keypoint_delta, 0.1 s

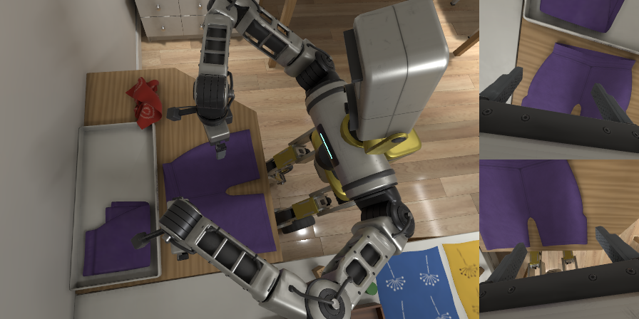R -18 642 285, 0 100 0, -34 0 94, 110. L -95 696 41, -14 99 -3, -17 0 98, 110. Base. Camera 1688, 8 94 32, 100 -8 0

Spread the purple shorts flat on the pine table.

R500500504499500499501500500 L496500514503500501496500500 B502500511
